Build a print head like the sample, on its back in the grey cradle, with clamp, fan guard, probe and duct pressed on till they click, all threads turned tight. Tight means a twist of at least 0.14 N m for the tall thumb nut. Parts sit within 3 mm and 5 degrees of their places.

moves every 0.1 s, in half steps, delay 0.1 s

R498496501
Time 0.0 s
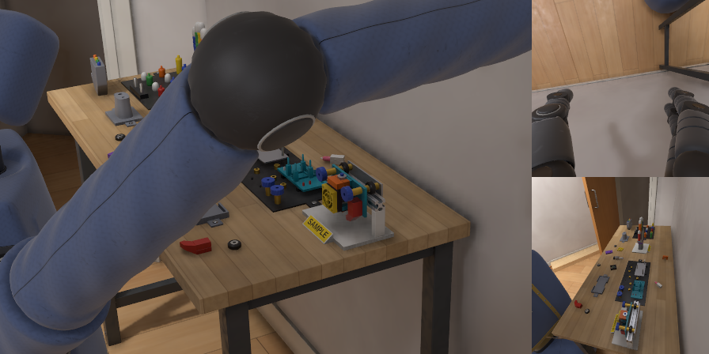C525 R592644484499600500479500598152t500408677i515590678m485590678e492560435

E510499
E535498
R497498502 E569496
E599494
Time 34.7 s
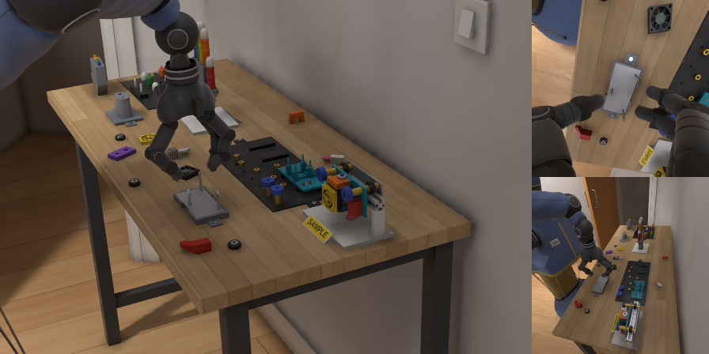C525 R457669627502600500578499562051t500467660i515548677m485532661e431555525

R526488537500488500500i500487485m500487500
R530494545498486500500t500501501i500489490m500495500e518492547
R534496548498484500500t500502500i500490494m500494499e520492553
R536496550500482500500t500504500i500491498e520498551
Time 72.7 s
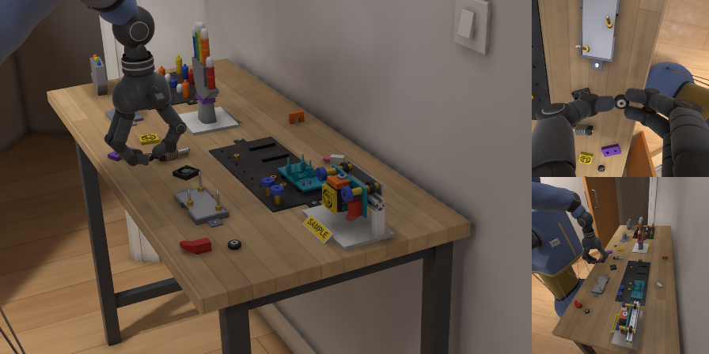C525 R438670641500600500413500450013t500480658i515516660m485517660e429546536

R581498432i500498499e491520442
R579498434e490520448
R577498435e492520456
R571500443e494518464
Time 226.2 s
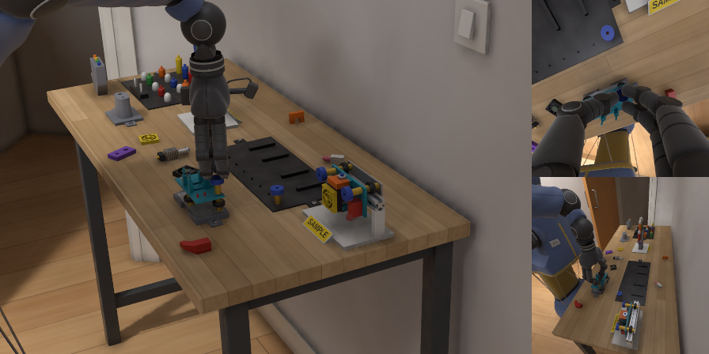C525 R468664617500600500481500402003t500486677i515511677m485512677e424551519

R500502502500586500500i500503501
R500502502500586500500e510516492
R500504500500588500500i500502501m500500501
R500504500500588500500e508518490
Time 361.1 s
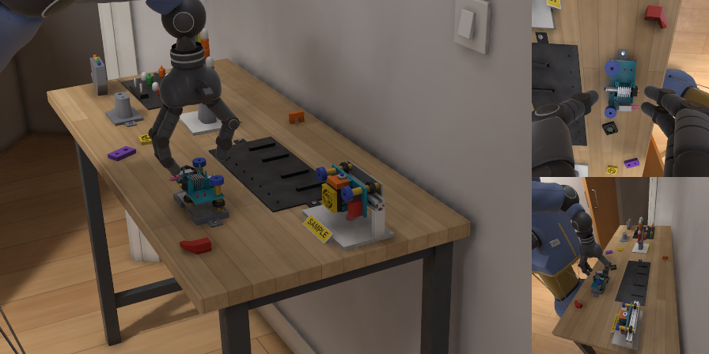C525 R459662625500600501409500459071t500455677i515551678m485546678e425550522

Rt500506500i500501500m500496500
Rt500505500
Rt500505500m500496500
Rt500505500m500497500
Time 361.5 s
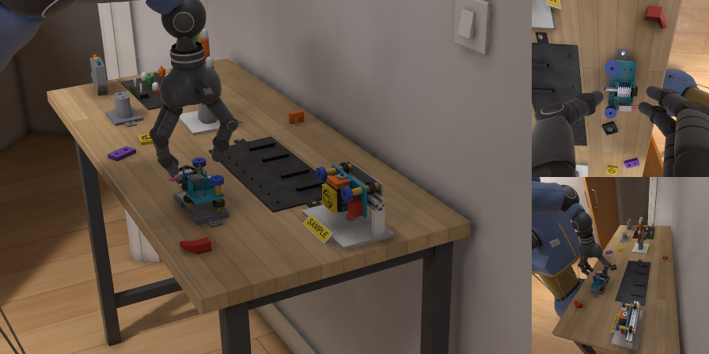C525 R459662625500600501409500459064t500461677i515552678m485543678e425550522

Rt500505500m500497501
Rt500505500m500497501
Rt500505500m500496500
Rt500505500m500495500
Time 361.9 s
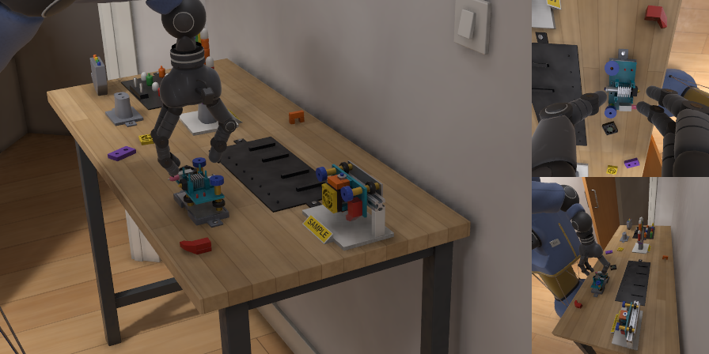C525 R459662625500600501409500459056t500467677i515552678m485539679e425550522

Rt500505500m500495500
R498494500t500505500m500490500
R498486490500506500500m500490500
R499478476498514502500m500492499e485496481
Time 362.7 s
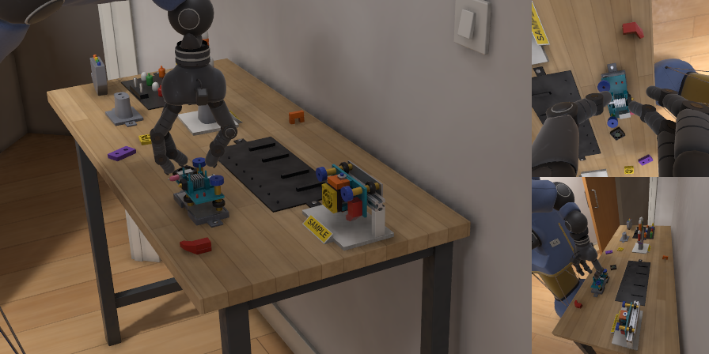C525 R460658614494600500401494486042t500474677i515552678m485525678e422551516

R505498436489558514500e479490485
R503496436487558513500e489504481
R505498436485556513500e495510484
R507504436483556513500e488490497
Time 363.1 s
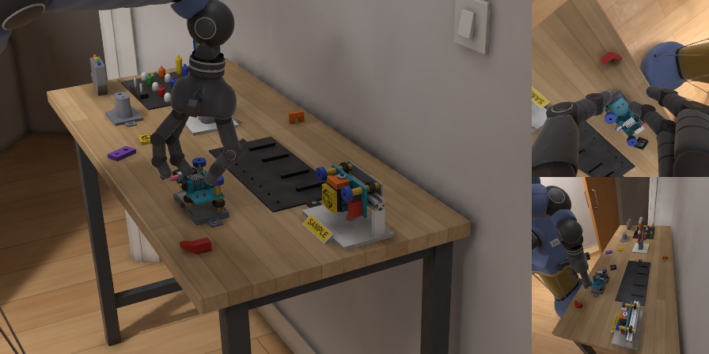C525 R461659600482598498406483530042t500474677i515552678m485525678e418551511

R507514440481556511500e492490504
R504524446481552511500e506510496
R504540456488534507500e517526489
R501546470494516504500
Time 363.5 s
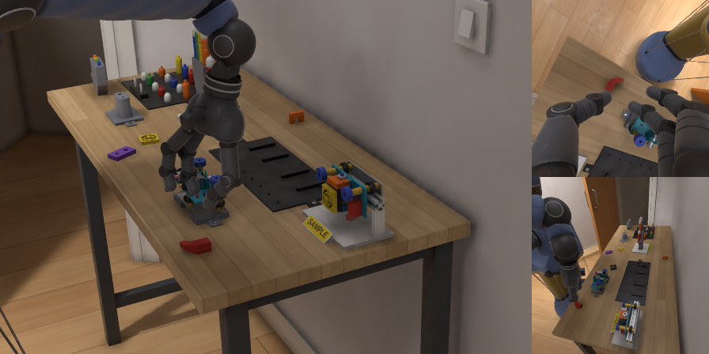C525 R463663587472596495427482566042t500474677i515552678m485525678e416551510

R499540486
R496528496
R496514502
R498504502
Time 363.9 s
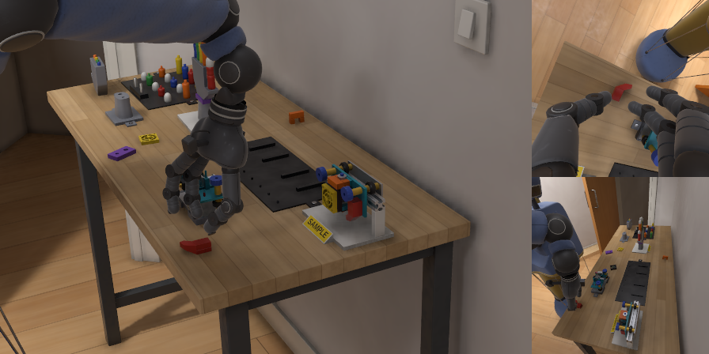C525 R463672584470595495430482569042t500474677i515552678m485525678e419556507

hold
R498498502
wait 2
R498510502
R498522502498502500500
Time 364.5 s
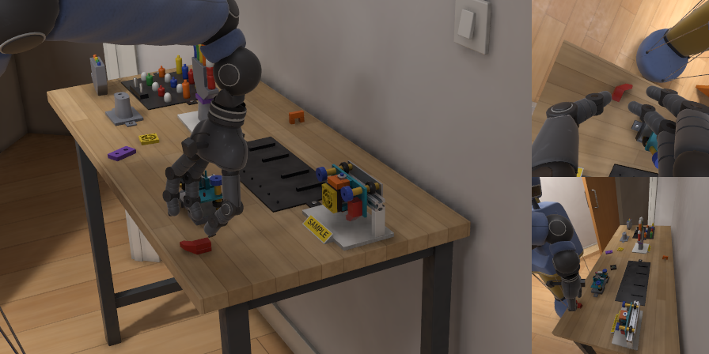C525 R463672584471595495430482569042t500474677i515552678m485525678e419556507

R498530502
R498530502e510516494
R498522500e506514494
R498512500e504510494
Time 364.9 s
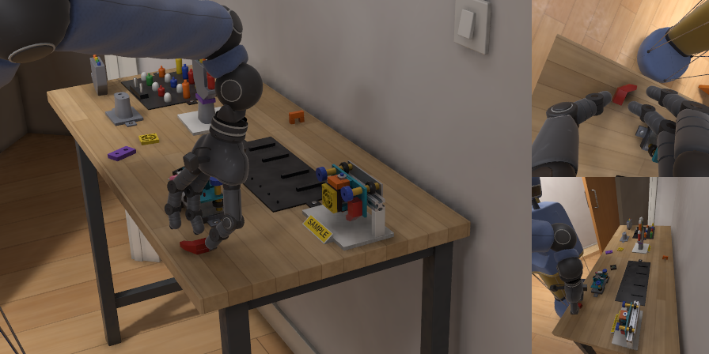C525 R463679584470595494431483570042t500474677i515552678m485525678e422559507

R498506502e504508494
R498502502e502506496
R498500502e502506496
Re500504496
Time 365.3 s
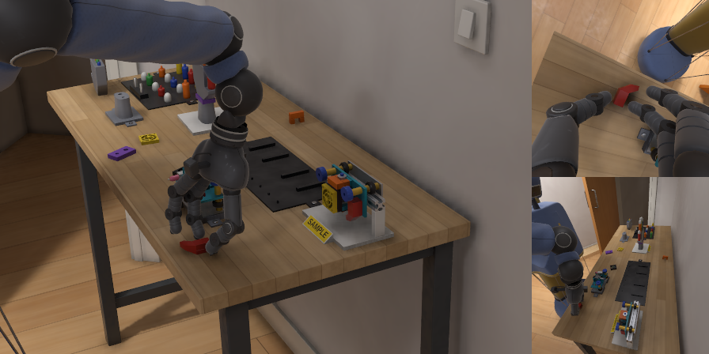C525 R463681584470595494431483570042t500474677i515552678m485525678e423561507

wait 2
Rt500504500m500497500
hold
Rt500504500
Rt500505500m500497501
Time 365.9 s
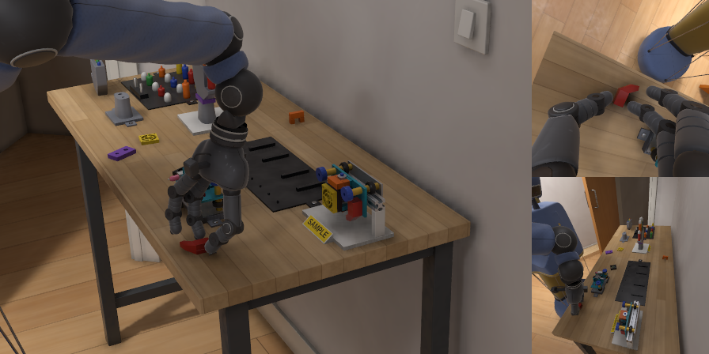C525 R463681584470595494431483570037t500477677i515552678m485522678e423561507

hold
Rm500497501
Rm500496500
Rm500495499
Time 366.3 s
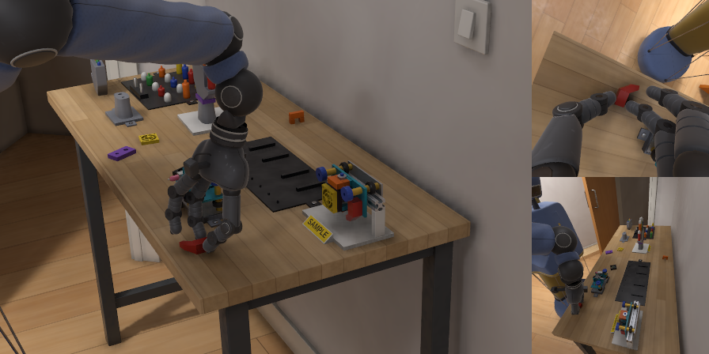C525 R463681584470595494431483570032t500481677i515552678m485520679e423561507

Rm500495499
Rm500495499
Rt500501500m500495499
Rt500502499
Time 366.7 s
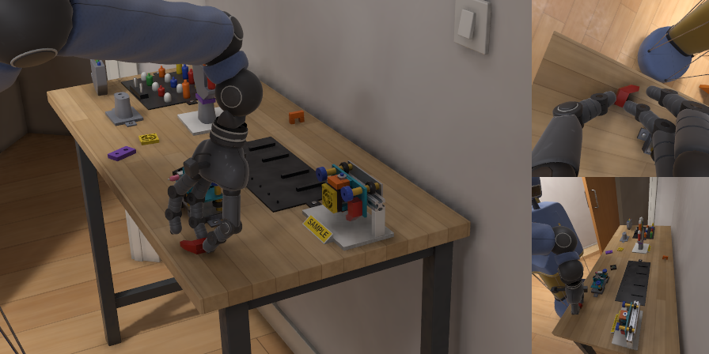C525 R463681584470595494431483570030t500481677i515552678m485516679e423561507

R498496502t500503499
R498486508
R497474518502500500500t500504499
R494466534504500500500
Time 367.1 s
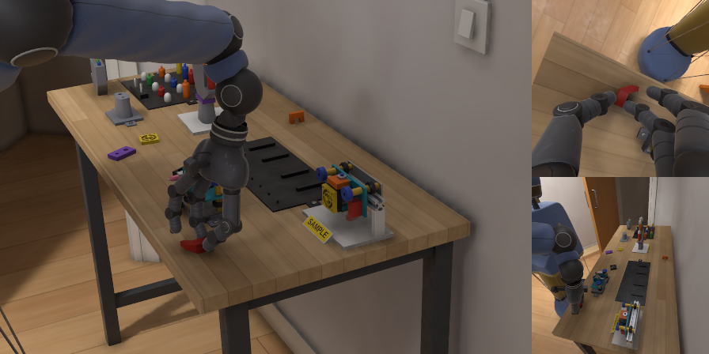C525 R463680584470595494431483570030t500481677i515552678m485515679e423560507

R494462548506500502500e501484518
R495456562508498502500
R495448572510496502500
R495446574510498502500
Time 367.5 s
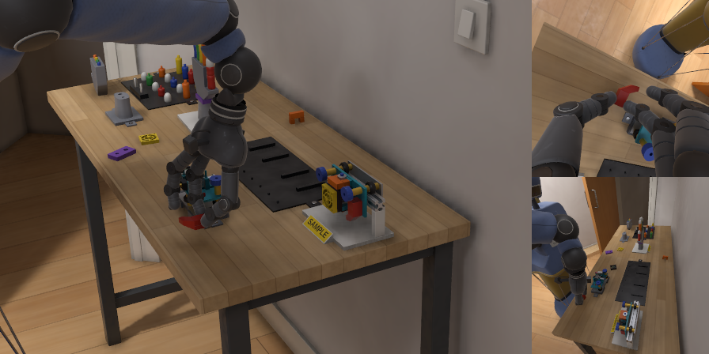C525 R462672594470595498430479569029t500482677i515552678m485516679e423556511

R495450574510498502500e509488526
R495462564508498502500e509490522
R494476548506498502500e511498517
R497500526e512510505
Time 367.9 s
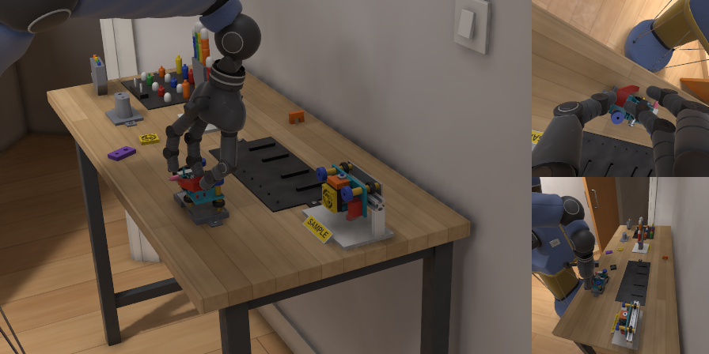C525 R461662609468595503429474566029t500482677i515552678m485516679e424553518

R498516508e510516496
R498514502e506514492
R498506502e504508494
hold
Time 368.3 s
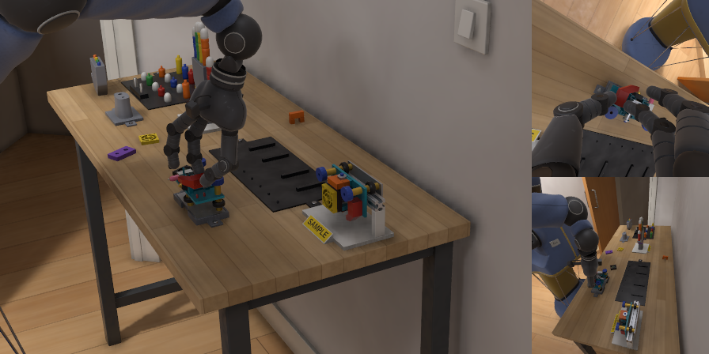C525 R461664613467594505429472565029t500482677i515552678m485516679e426555519

hold
hold
R498500500504498502500
R500504498508496502500
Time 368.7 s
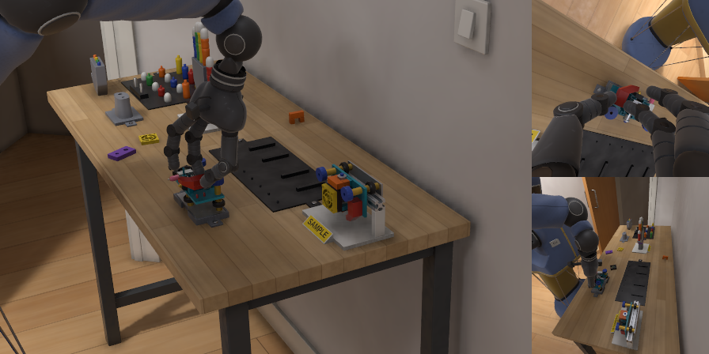C525 R461665613467594506429471564029t500482677i515552678m485516679e427555518

R500506498
R498506500
R498508504
R498508504
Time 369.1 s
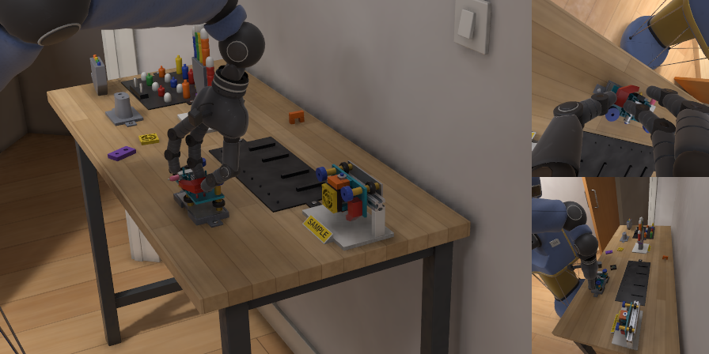C525 R462666612466594508429469563029t500482677i515552678m485516679e427557516

R498506502
hold
hold
hold
hold
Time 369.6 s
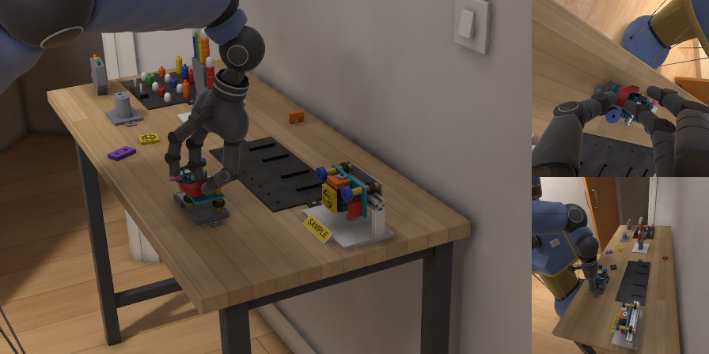C525 R462668612466594508429469563029t500482677i515552678m485516679e428558516

R498496500
R498498500
R498500502
R498502502
R498502502
hold
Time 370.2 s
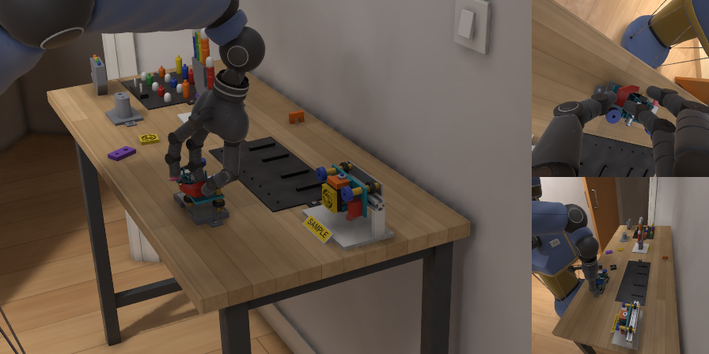C525 R462668612466594508429469563029t500482677i515552678m485516679e428558516

R498500502
hold
hold
hold
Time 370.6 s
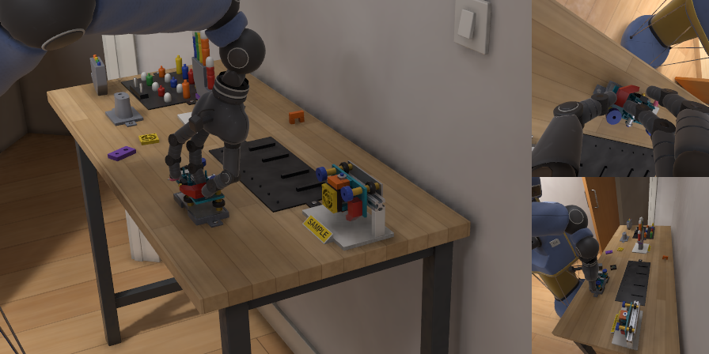C525 R462669612466594508429469563029t500482677i515552678m485516679e428559516

Rt500497499m500504500
Rm500503500
Rt500497499m500503500
Rt500495500m500501500
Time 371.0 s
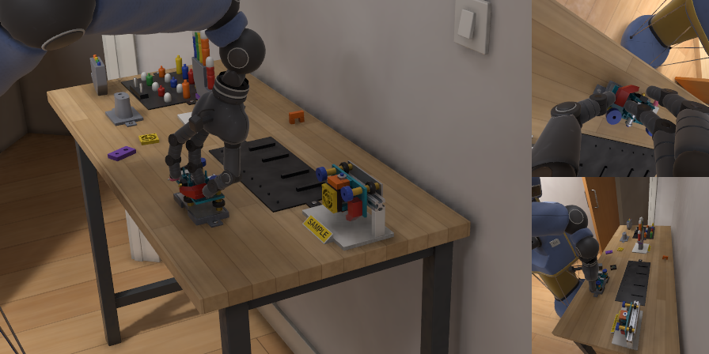C525 R462669612466594508429469563033t500480676i515552678m485519679e428559516

Rt500496501m500500499
hold
hold
hold
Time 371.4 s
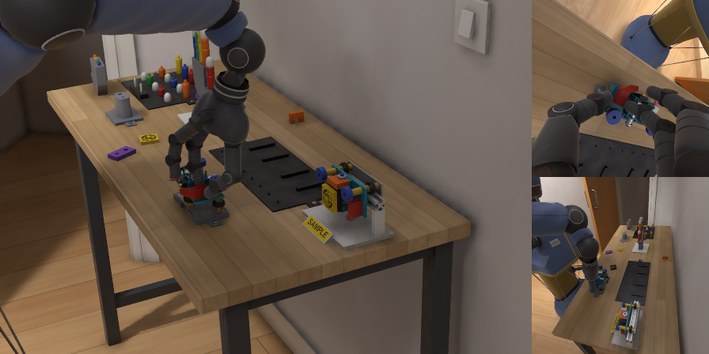C525 R462669612466594508429469563037t500476677i515552678m485519678e428559516

hold
R498484500
R498468500
R496454502e486476509
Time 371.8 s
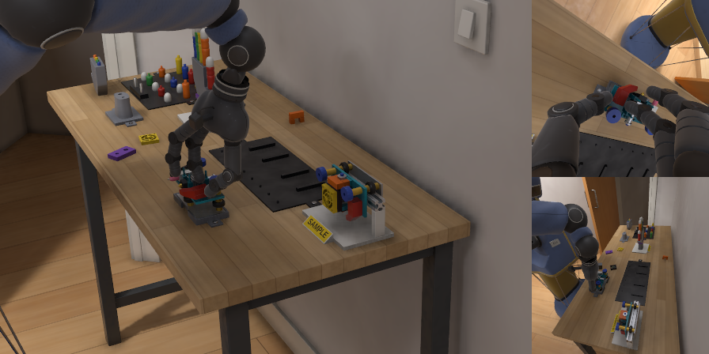C525 R462666612466594508429469563037t500476677i515552678m485519678e427557516

R496448504
R498464504
R498488502
R498498500
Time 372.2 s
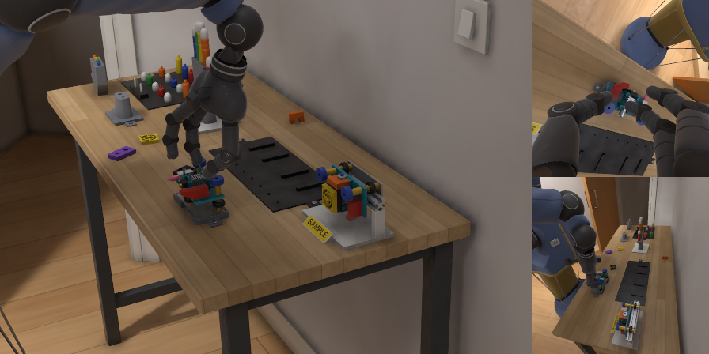C525 R462659612466594508429469563037t500475677i515552678m485519678e424553517

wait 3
R498496502
R498496502
hold
hold
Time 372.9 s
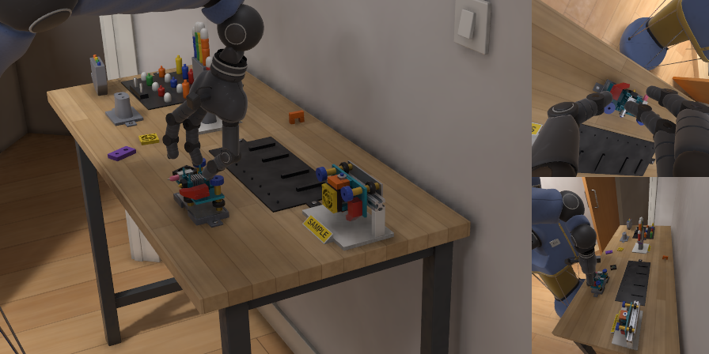C525 R462659612466594508429469563037t500475677i515552678m485519678e424553517

R486496499504478492500t500485500i500485500m500519500
R474496497511456482500t500477500i500494500m500527500
R470496497511448478500t500475500i500502500m500529500e471484481
R472498495509446478500e471482485
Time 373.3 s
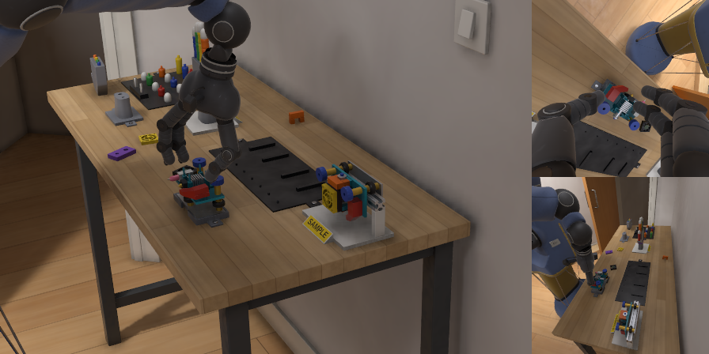C525 R458659611474596505412474540067t500455677i515546678m485543678e420551514

R472498497509444480500e473484485
R472496497507444480500e473486483
R472496497505444480500e473486485
R472498497503444480500i500501500e485504477
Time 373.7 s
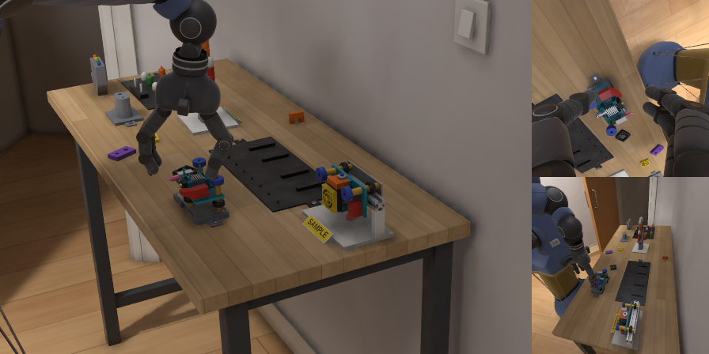C525 R453659610488599502401488498081t500447677i515551678m485551678e413546511

R472500495501444482500e497520474
R474502495499448484500
R480510497499462488500
R488514501498480494500
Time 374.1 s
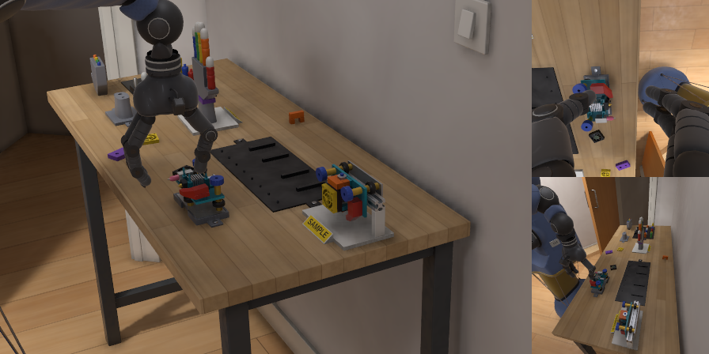C525 R448660609499600500408499462081t500447677i515551678m485551678e412548508

R494512502
R498504502500498500500
R498500500
hold
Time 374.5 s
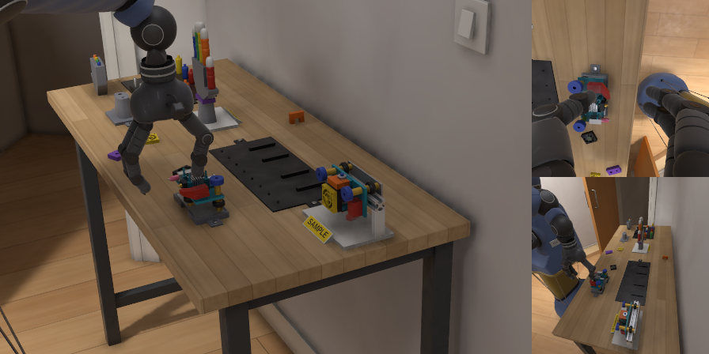C525 R448662609500600500409500458081t500447677i515551678m485551678e413549508

hold
hold
R498506500
R500514500
R500516500
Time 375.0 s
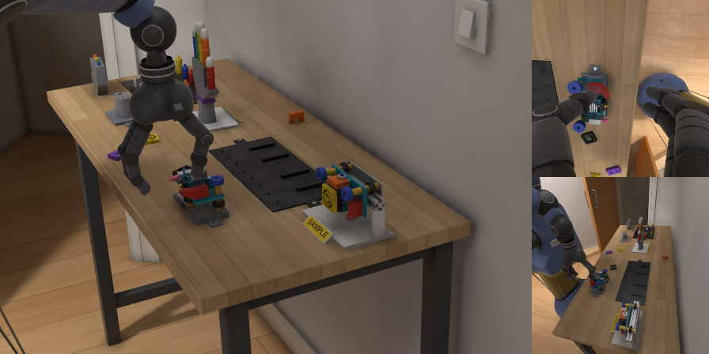C525 R448664608500600500409500459081t500447677i515551678m485551678e414550508

R498514500
R496514502
R498516502
R498518502
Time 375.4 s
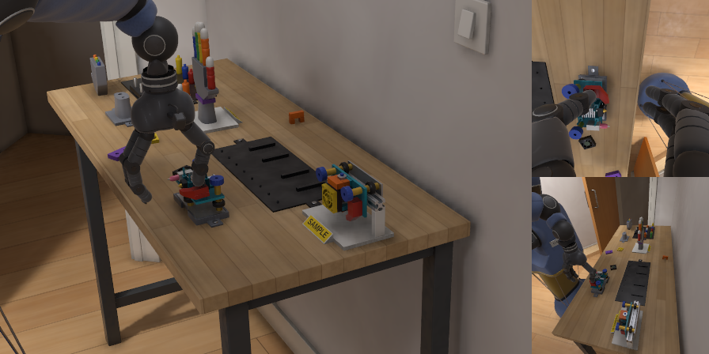C525 R448667608500600500409500459081t500447677i515551678m485551678e415551508

R498526500e510510500
R498534500
R498540500
R498540498
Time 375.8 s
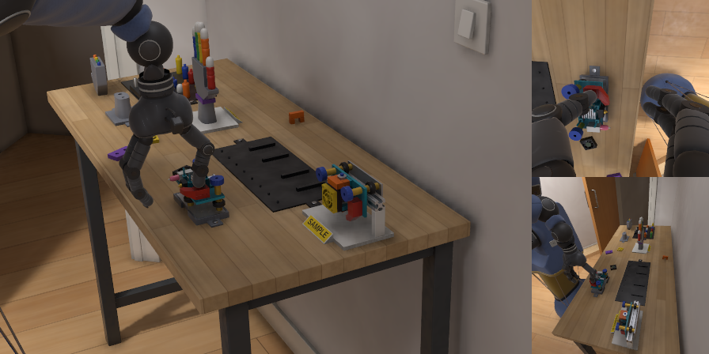C525 R448668609504600502409504459080t500449675i515551678m485551678e415552506

R498538496t500497502
R496538498t500497503
Rt500496503
R496536502t500496504
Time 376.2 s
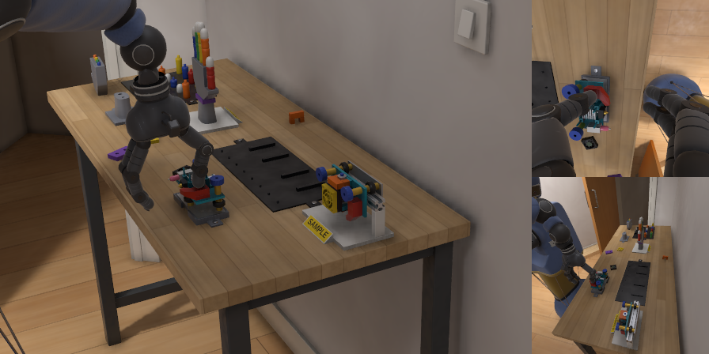C525 R448669609508600504409509459080t500449675i515551678m485551678e414553504

R498536504t500496504
R502536502
R502536502t500495503
R500526500t500494503
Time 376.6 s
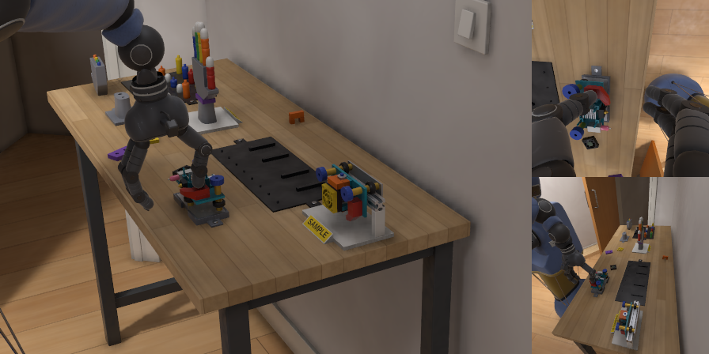C525 R448669609509600504409510459079t500450676i515551678m485551678e414553504

R498514498t500493503
R498498500t500493503
R498482502t500493502
R498470504e497478520
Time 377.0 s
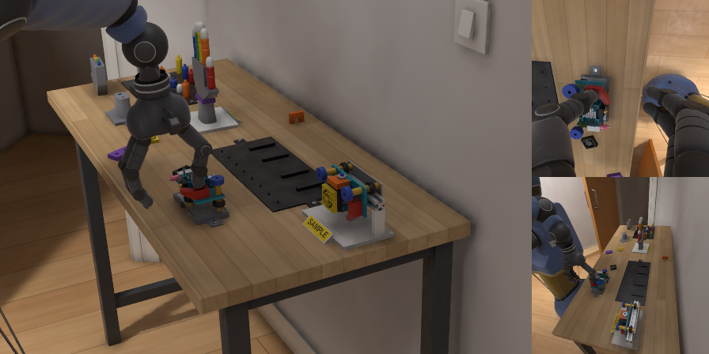C525 R448667608504600502409505459082t500446679i515551678m485551678e414552506

R494462504t500500498
R492472504t500504498
Rt500504498
hold
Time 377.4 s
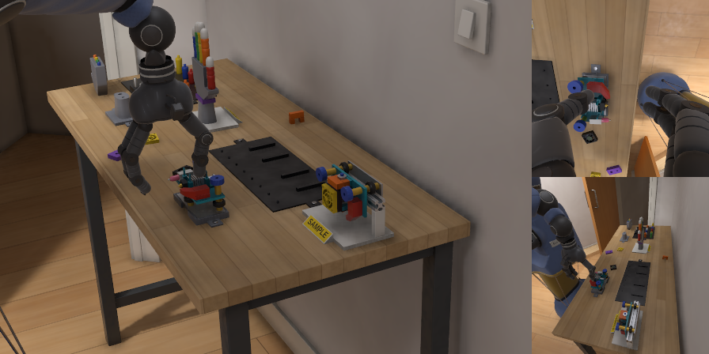C525 R448662609500600500409500459084t500445678i515551678m485551678e412549507

hold
hold
R498498502
hold
R500500502
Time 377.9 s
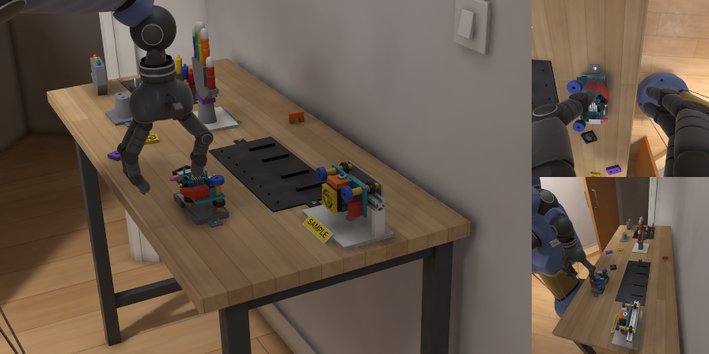C525 R448662609500600500409500459081t500447677i515551678m485551678e412549508

hold
hold
hold
R491482512
R487470525
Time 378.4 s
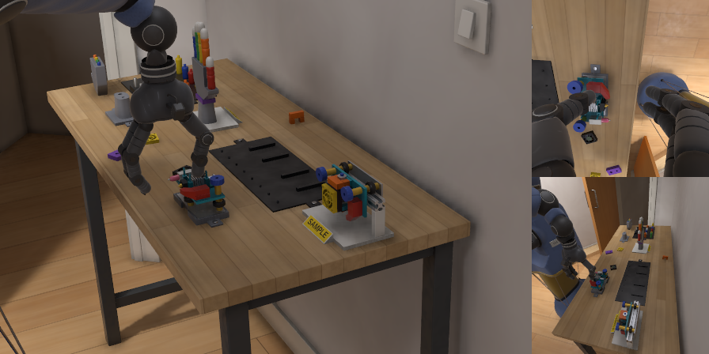C525 R448662609500600500409500459081t500447677i515551678m485551678e413549508

R476476549
R469490567e518478549
R467502573e521478557
R469508565
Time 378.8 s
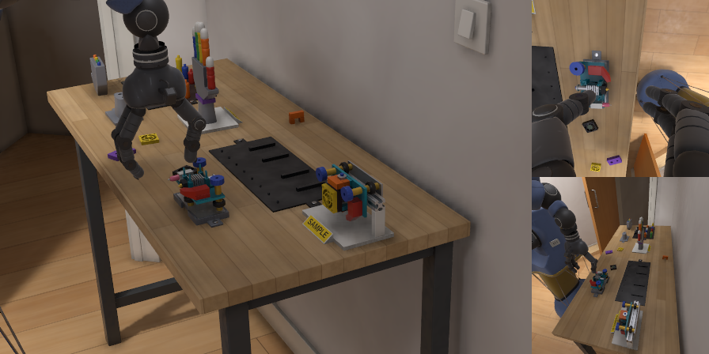C525 R444658618500600500409500459081t500447677i515551678m485551678e414544516

R480518541
R491524518
R496518506
hold
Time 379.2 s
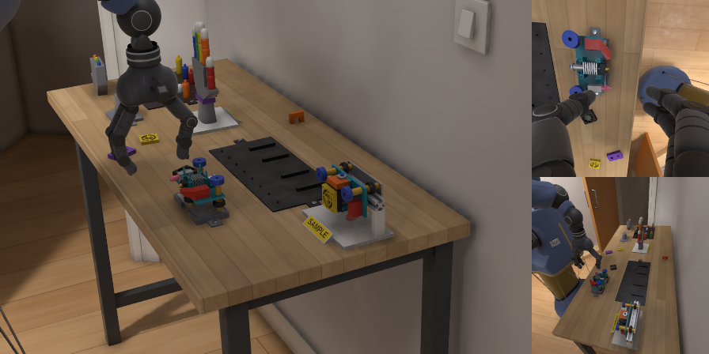C525 R439662628500600499409500459081t500447677i515551678m485551678e419543524

hold
R498498502
hold
hold
R500506498
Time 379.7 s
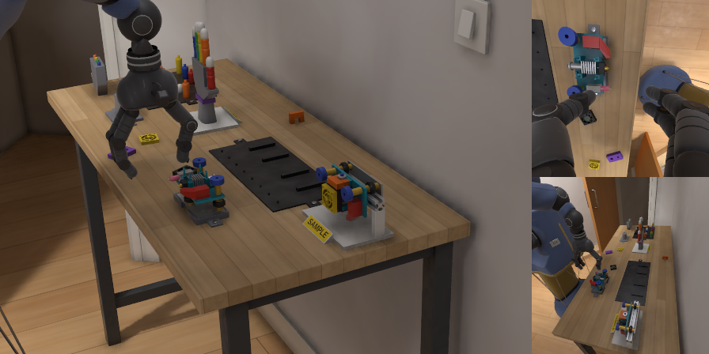C525 R439663628500600500409500459081t500447677i515551678m485551678e420543524

R500514496
R500516498
R498516500
R496516502
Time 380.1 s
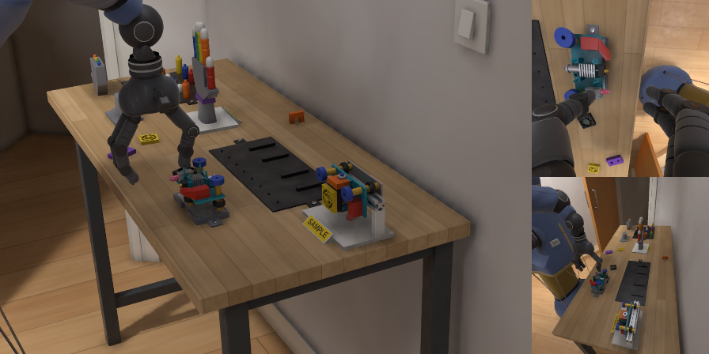C525 R440666627500600500409500459081t500447677i515551678m485551678e421545524

R496516502e508506500
R498518502e508508502
R498526500e514514503
R498534500
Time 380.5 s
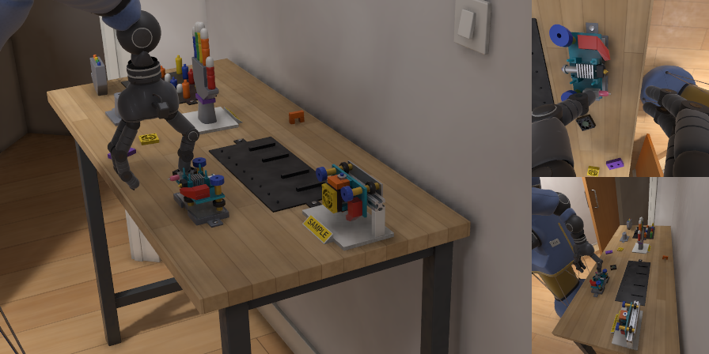C525 R440669627502600501409502459081t500448676i515551678m485551678e422545524

R498540500
R498540498
R498540496
R498538496t500498503
